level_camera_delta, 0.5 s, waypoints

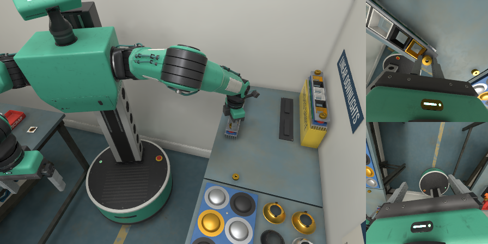R -401 519 291, 0 100 0, -100 0 -3, 110. L 173 764 703, 0 100 -1, 18 -1 -98, 26. Base. Camera 1633, -4 72 69, 100 6 0

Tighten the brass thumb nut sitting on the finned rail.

R500500500500500500500 L500499500501635499496 B500500500
